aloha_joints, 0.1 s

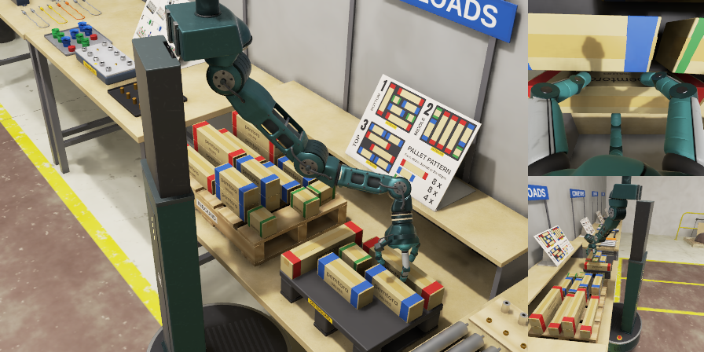R joints 32 37 46 -39 -72 -99, 487 -326 165, 3 1 -100, 23 97 1, 84, tips 0 -51 153, 43 25 153, -45 26 153. Torso joints 720. Base. Camera -377 -1626 1520, 27 78 -56, 94 -33 -1
[0.556, 0.652, 0.798, -0.674, -1.254, -1.733, 0.57, 0.000, -0.051, 0.153, 0.043, 0.025, 0.153, -0.045, 0.026, 0.153, 0.720, 0.000, 0.000, 0.000]

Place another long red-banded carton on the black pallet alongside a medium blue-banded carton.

[0.541, 0.607, 0.976, -0.657, -1.347, -1.845, 0.58, 0.000, -0.051, 0.152, 0.044, 0.026, 0.153, -0.043, 0.025, 0.152, 0.720, 0.000, 0.000, -0.001]
